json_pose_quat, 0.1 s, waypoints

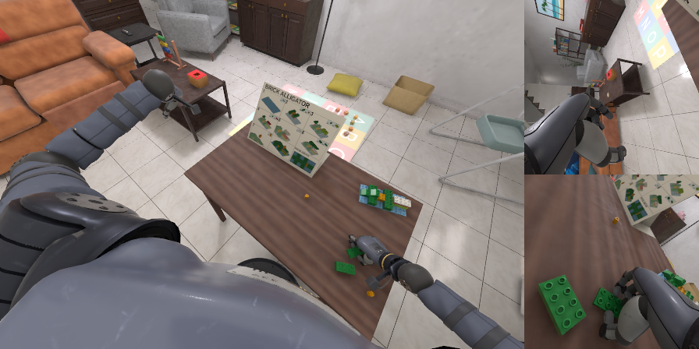R 352 -268 -1, 0 0 -100, 79 62 0, 16, tips 17 25 107, 17 67 108, 6 45 63, -10 41 57, -22 41 52. L 513 560 301, -11 57 -82, -98 -19 0, 34, tips 15 -13 124, 15 -80 125, 6 -44 74, -10 -40 66, -21 -39 59. Base. Camera 115 26 731, 50 20 -84, 37 -93 0
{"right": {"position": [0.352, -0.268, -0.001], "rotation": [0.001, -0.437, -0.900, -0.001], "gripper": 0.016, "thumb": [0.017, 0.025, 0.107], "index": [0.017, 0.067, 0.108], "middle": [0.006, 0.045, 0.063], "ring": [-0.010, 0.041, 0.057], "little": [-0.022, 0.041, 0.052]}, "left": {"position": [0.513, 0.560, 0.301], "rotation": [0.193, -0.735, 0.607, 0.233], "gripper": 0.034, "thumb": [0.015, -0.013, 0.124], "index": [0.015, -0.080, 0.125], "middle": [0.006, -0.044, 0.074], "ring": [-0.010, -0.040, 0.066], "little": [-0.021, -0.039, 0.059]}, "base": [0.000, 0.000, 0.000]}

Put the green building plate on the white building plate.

{"right": {"position": [0.352, -0.268, 0.010], "rotation": [0.001, -0.437, -0.900, -0.002], "gripper": 0.002, "thumb": [0.017, 0.030, 0.105], "index": [0.019, 0.059, 0.105], "ring": [-0.010, 0.041, 0.058], "little": [-0.022, 0.042, 0.051]}, "left": {"position": [0.513, 0.561, 0.301], "rotation": [0.193, -0.731, 0.613, 0.231], "thumb": [0.015, -0.012, 0.124], "middle": [0.007, -0.044, 0.074], "little": [-0.022, -0.039, 0.060]}}
